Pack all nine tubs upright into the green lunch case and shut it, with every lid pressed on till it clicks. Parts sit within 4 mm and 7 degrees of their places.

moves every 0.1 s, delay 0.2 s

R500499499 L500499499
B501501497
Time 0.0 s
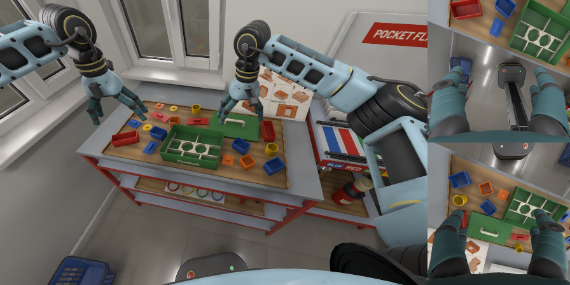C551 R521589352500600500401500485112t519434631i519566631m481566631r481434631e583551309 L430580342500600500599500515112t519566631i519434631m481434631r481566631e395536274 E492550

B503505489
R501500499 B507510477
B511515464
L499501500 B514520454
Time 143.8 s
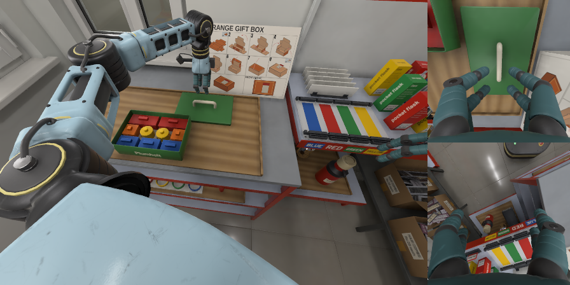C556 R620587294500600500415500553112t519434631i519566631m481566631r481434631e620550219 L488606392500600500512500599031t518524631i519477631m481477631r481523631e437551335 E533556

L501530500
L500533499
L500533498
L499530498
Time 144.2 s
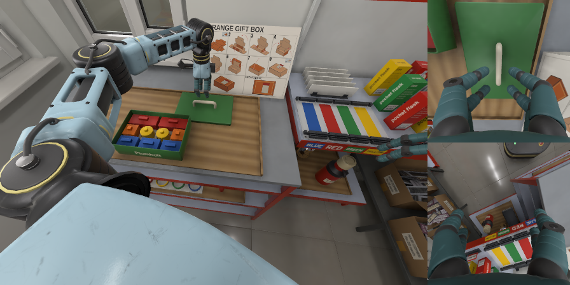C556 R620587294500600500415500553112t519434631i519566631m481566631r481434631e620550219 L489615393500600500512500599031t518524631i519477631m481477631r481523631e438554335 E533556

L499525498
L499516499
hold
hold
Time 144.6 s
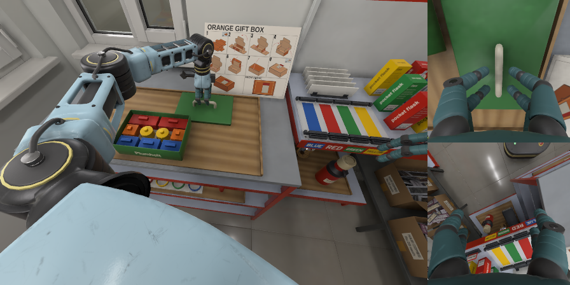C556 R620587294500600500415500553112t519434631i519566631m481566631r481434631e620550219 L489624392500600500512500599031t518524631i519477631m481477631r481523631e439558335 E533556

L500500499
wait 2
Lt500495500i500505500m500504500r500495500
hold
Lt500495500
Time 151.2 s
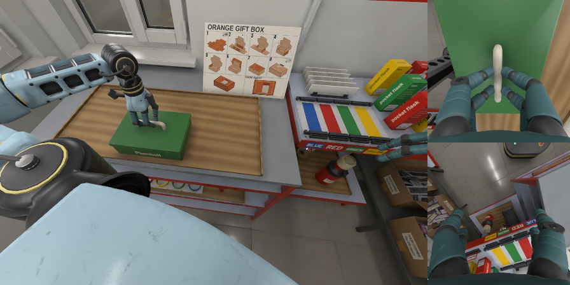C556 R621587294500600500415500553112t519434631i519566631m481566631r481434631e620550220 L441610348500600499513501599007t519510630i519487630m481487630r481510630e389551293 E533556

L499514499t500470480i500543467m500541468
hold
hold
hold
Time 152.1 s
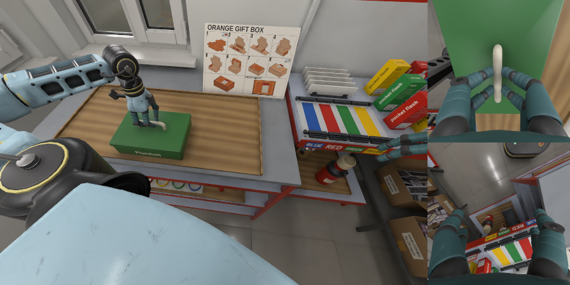C556 R621587294500600500415500553112t519434631i519566631m481566631r481434631e620550220 L441611349500600499513501599009t519510630i519485631m481486630r481511630e389550293 E533556

L499496499t500519500i500483500m500483500r500519500
L500491498t500527500i500474499m500473500r500527500
L500483498t500521500i500481500m500481500r500522500
L500469499t500511500i500490500r500513500
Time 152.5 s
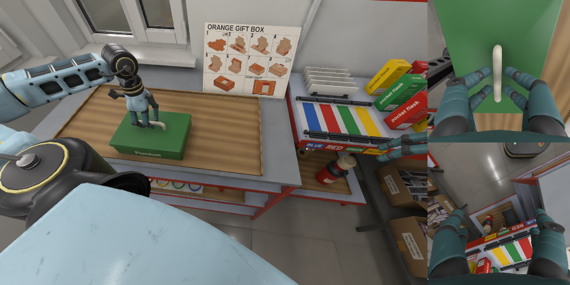C556 R621587294500600500415500553112t519434631i519566631m481566631r481434631e620550220 L441609348500600499513501599039t519527631i519472631m481472631r481525631e389550293 E533556

L500456499m500498500
L500446499
L500445498501500500500e502501509
L500453498e504502509
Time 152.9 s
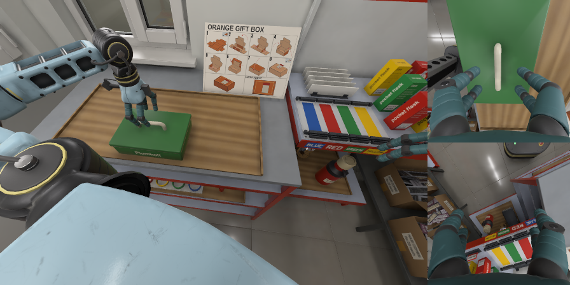C556 R621587294500600500415500553112t519434631i519566631m481566631r481434631e620550220 L441595348501600499513501599060t519538631i519462631m481462631r481538631e389550293 E533556

L500466499
L500480499
hold
hold
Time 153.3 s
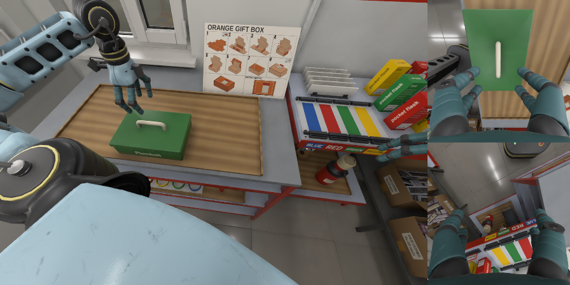C556 R621587294500600500415500553112t519434631i519566631m481566631r481434631e620550220 L441585348501600500513500599060t519538631i519462631m481462631r481538631e390551295 E533556

hold
hold
hold
hold
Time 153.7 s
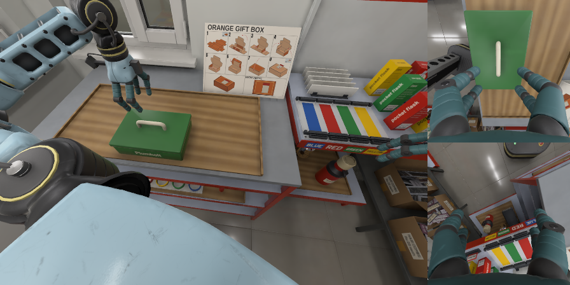C556 R621587294500600500415500553112t519434631i519566631m481566631r481434631e620550220 L441584348501600500513500599060t519538631i519462631m481462631r481538631e390551295 E533556

hold
hold
hold
hold
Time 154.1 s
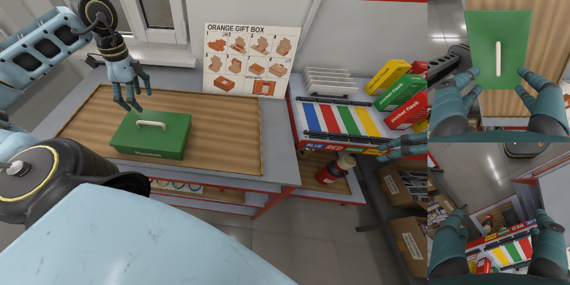C556 R621587294500600500415500553112t519434631i519566631m481566631r481434631e620550220 L441584348500600500513500599060t519538631i519462631m481462631r481538631e390551295 E533556

hold
hold
hold
hold
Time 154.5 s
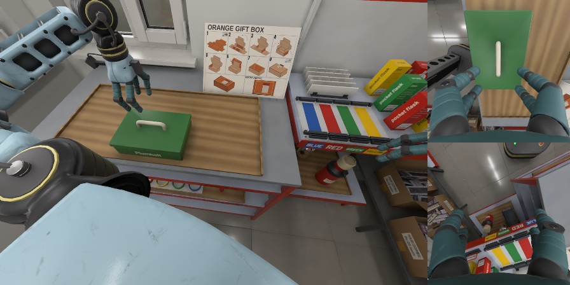C556 R621587294500600500415500553112t519434631i519566631m481566631r481434631e620550220 L441584348500600500513500599060t519538631i519462631m481462631r481538631e390551295 E533556

done
